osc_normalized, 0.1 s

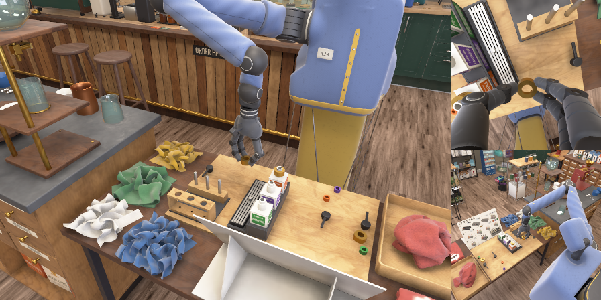R 620 -194 136, 1 -1 -100, -38 -93 1, 27, tips 0 -25 176, 15 25 178, -15 24 178. Base. Camera 1486 166 803, -74 -38 -56, -45 89 -1

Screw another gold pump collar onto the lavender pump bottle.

[0.075, 0.097, 0.058, -0.009, -0.014, 0.269, 0.84, 0.000, 0.000, 0.000, 0.000, 0.000, 0.000, 0.000, 0.000, 0.000, 0.000, 0.000, 0.000]
